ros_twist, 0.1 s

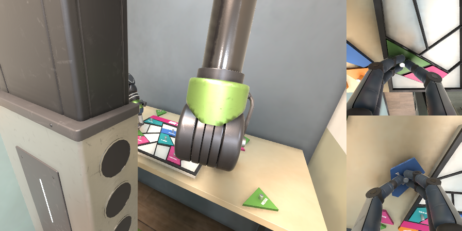R 336 -241 845, 0 0 -100, -42 91 0, 2, tips 0 -10 145, 12 8 146, -12 10 147. L 329 206 843, -3 -2 -100, -10 -100 2, 0, tips 0 9 146, 12 -7 146, -12 -9 147. Base. Camera -284 -296 1267, 83 40 -40, 46 -88 8

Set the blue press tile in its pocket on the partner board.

right_twist: {linear: {x: 0.000, y: 0.000, z: 0.000}, angular: {x: 0.00, y: 0.00, z: 0.00}}
right_gripper: {position: 0.000}
right_thumb: {thumb_x: 0.000, thumb_y: 0.000, thumb_z: 0.000}
right_index: {index_x: 0.000, index_y: 0.000, index_z: 0.000}
right_middle: {middle_x: 0.000, middle_y: 0.000, middle_z: 0.000}
left_twist: {linear: {x: -0.010, y: 0.004, z: 0.000}, angular: {x: 0.00, y: 0.00, z: 0.00}}
left_gripper: {position: 0.000}
left_thumb: {thumb_x: 0.000, thumb_y: 0.000, thumb_z: 0.000}
left_index: {index_x: 0.000, index_y: 0.000, index_z: 0.000}
left_middle: {middle_x: 0.000, middle_y: 0.000, middle_z: 0.000}
cmd_vel: {linear: {x: 0.000, y: 0.000}, angular: {z: 0.00}}
